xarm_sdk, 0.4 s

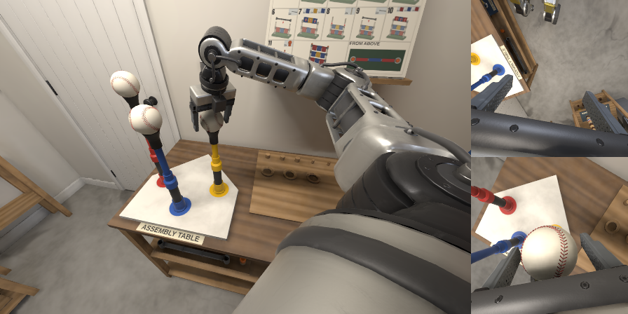R 481 -309 349, 30 -6 -95, -20 -98 0, 93. L 292 177 570, 0 0 -100, 0 100 0, 110. Base. Head -43 40. Camera 102 -58 584, 56 -52 -64, -68 -73 0
right.set_servo_cartesian([480.8, -309.3, 348.9, -179.9, -18.1, -11.5])
right.set_gripper_position(717)
left.set_servo_cartesian([292.5, 177.4, 570.1, -179.9, 0.0, -179.9])
left.set_gripper_position(850)
base.move(0.0, 0.0, 0.0)
head.move(-43.0, 40.1)

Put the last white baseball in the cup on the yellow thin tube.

right.set_servo_cartesian([475.6, -308.1, 385.2, -180.3, -17.9, -11.4])
left.set_servo_cartesian([292.3, 177.4, 570.4, -179.9, 0.0, -179.9])
head.move(-42.9, 40.0)
